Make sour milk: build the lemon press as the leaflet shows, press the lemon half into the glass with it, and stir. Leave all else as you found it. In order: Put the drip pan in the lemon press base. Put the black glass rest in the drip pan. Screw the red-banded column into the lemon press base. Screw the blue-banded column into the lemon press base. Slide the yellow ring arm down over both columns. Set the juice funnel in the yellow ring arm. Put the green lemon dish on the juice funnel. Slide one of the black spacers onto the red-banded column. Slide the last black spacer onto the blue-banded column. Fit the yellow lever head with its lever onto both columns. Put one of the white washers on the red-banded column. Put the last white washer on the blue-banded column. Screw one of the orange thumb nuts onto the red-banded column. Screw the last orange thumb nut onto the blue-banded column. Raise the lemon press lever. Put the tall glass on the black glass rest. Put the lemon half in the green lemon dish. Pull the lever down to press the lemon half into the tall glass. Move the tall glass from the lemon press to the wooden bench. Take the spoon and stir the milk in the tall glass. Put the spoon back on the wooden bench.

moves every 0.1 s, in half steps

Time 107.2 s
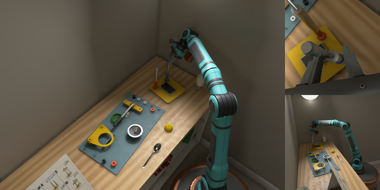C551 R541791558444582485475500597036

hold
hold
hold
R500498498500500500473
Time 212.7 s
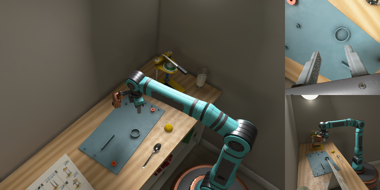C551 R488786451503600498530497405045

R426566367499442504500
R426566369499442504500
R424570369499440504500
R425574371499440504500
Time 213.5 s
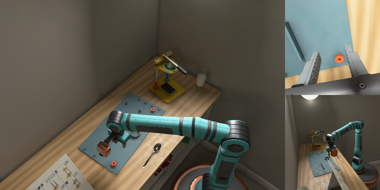C551 R464811408501600500584499446045

R438576401500450502500
R454564425498468502500
R471546452498486502500
R486524476
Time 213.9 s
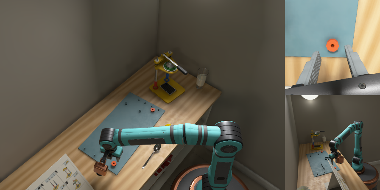C551 R455823394501600500594499466045

hold
hold
hold
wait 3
R504496501
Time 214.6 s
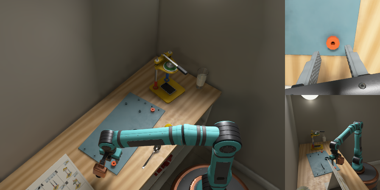C551 R454824393500600500594500467045

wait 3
R504498499
hold
hold
R502516500
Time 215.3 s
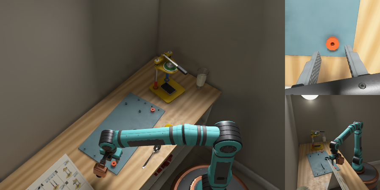C551 R455824393500600500594500467045

R502534500
R504552499
R504556499
R504548497
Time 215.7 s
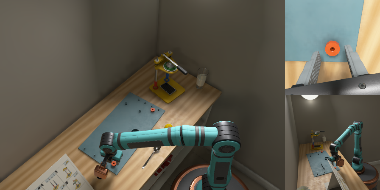C551 R455831393500600500594500467045

R502536498
R502520498
R502508500
hold
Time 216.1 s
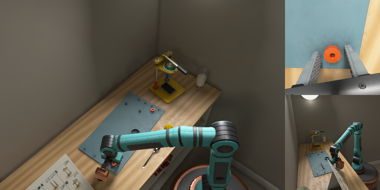C551 R455836393500600500594500467045

hold
R502498500500500500470
hold
hold
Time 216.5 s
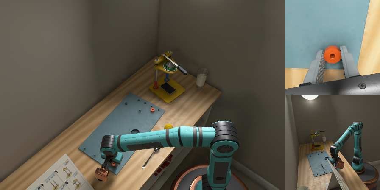C551 R455836393500600500594500467029

hold
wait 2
R504474499
R505450503
R512432520
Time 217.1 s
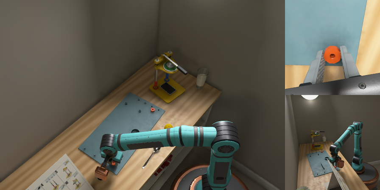C551 R455832393500600500594500467028

R520430545500500502500
R533432584502500502500
R546430616503500504500
R556430636
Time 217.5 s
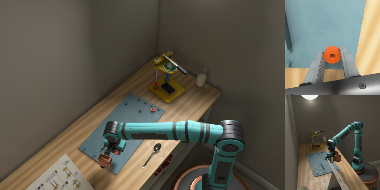C551 R460821407499600500594501467028

R562430646503500504500
R562432650
R564430649504500501500
R566430649
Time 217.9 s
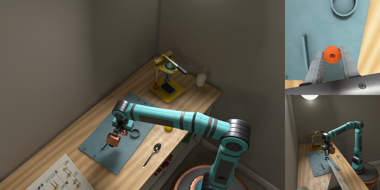C551 R470810432497600501594503467028

R566430649504500501500
R566430649
R566430649
R568428647
